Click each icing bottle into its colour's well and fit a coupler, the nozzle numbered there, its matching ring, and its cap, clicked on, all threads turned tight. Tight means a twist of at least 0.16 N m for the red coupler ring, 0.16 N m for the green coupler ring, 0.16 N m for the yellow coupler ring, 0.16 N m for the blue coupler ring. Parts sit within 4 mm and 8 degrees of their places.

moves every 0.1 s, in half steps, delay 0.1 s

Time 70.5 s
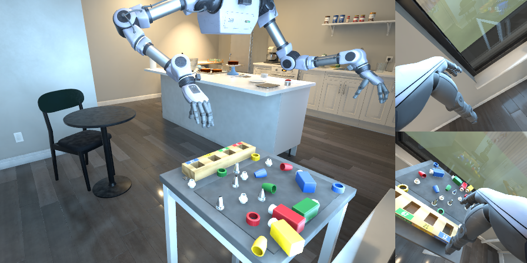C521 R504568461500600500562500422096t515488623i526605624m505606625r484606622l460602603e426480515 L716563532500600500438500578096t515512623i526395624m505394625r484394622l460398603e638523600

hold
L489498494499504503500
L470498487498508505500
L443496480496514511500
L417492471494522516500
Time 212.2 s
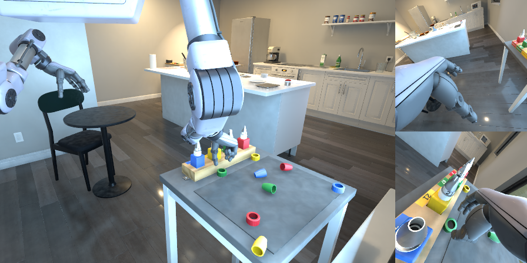C521 R525606447500600500578500562049t515515625i523579625m505579625r489540566l473537559e509521360 L370548491529595487450503413096t515512623i526395624m505394625r484394622l460398603e360532404

R500548500497500499500
R500544500
R498532501500500500500
R500518500
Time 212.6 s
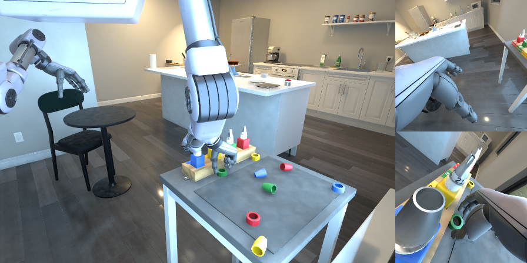C521 R525615448501600499578500562049t515515625i523579625m505579625r489540566l473537559e507524364 L370548491529595487450503413096t515512623i526395624m505394625r484394622l460398603e360532404

R500506500
hold
hold
Rt500506500i500496500m500496500
Rt500507500i500495500m500495500
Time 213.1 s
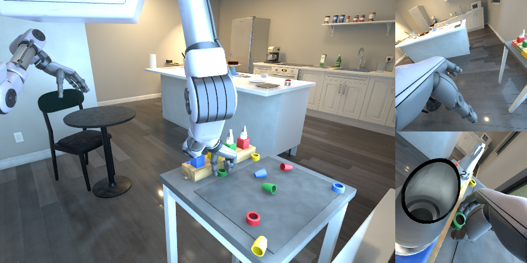C521 R525617448501600499578500562049t515515625i523579625m505579625r489540566l473537559e507524364 L370548491529595487450503413096t515512623i526395624m505394625r484394622l460398603e360532404

Ri500495500m500495500
Rt500505500i499495500m500495500
Rt500504500i499494500m500495500
Rt500504500m500495500
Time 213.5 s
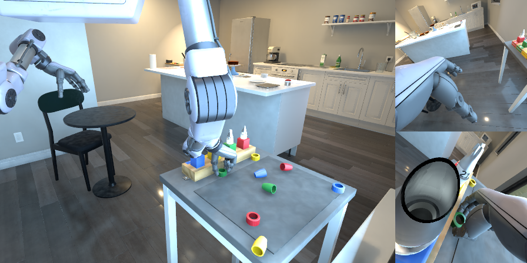C521 R525617448501600499578500562035t515522625i523573626m505573625r489540566l473537559e507524364 L370548491529595487450503413096t515512623i526395624m505394625r484394622l460398603e360532404

Rt501503499i500498499m500499499
Rt501512497i500496498m500496498r500500498l500501498
Rt502519495i499492498m500493497r500500497l500500497
Rt502521494i499490498m500491497
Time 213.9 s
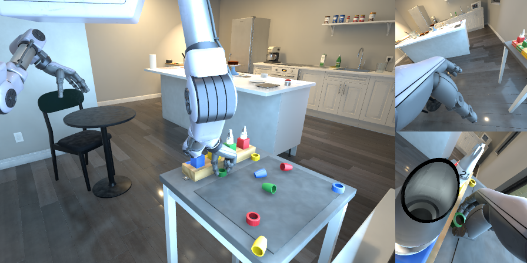C521 R525617448501600499578500562033t515524624i523572625m505571625r489540565l473538558e507524364 L370548491529595487450503413096t515512623i526395624m505394625r484394622l460398603e360532404

R500488500t502519495i499489498r500500497l500500498
R500468500t501512497i499492498m500494498r500500497l500500498
R500442500i499492499l500500498
R500414500r500500497l500500498
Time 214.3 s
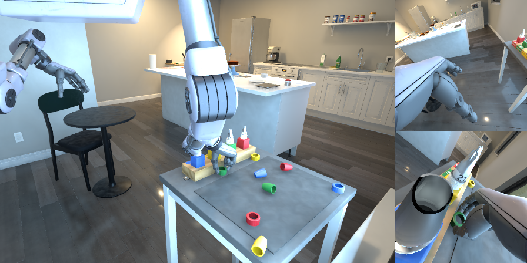C521 R525612448501600499578500562032t515525624i523572625m505571625r489540561l473538555e508522361 L370548491529595487450503413096t515512623i526395624m505394625r484394622l460398603e360532404

R500396500t501514497l500501498
R501388502496496500500t501516496i499491498m500493498r500501497l500501498
R503398507480484496500t501518496i499490498m500492498l500501498
R503424516455464492500t502519495i499489497m500491497r500501498l500501498
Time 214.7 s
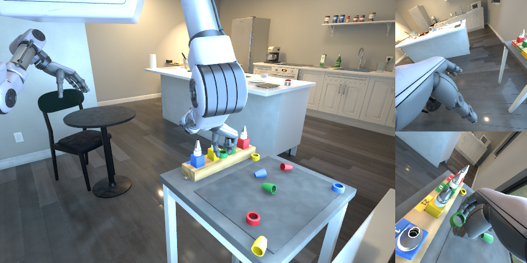C521 R525591448501600497577501564032t514524624i523571625m505571625r488541558l473538553e512517356 L370548491529595487450503413096t515512623i526395624m505394625r484394622l460398603e360532404

R503444525438446495500r500501498
R502458530436436500500r500501499l500501499
R507468530440430507500
R507476530443428515500
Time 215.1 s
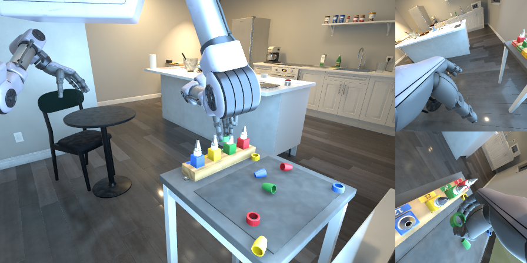C521 R526579451512591460548530583031t514525624i523571625m505570625r488542556l472539551e523523372 L370548491529595487450504413096t515512623i526395624m505394625r484394622l460398603e360532404

R508480532450426520500
R508486532457426526500
R509490531462422532500
R511492530470422535500
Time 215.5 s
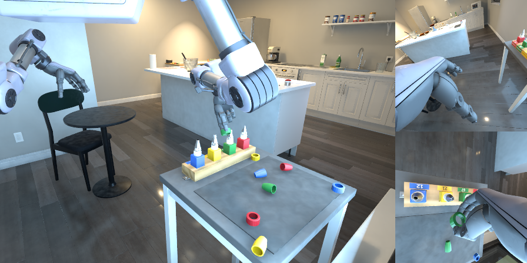C521 R528575456527576441495562578031t514525624i523571625m505570625r488542556l472540551e539521389 L370548491529595487450504413096t515512623i526395624m505394625r484394622l460398603e360532404

R510494528479422540500
R510496526485422544500
R511498526492424545500
R511498526499426547500
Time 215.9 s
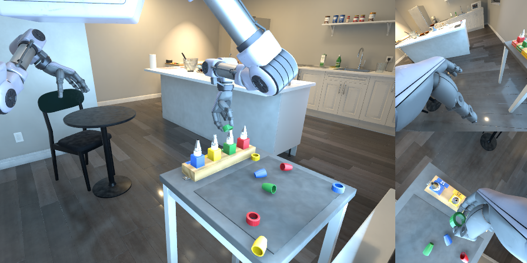C521 R531574462538577449438562548031t514525624i523571625m505570625r488542556l472540551e552511401 L370548491529595487450504413096t515512623i526395624m505394625r484394622l460398603e360532404

R513498525504426549500
R516498526510426551500
R518500525517428552500
R519500527523430551500
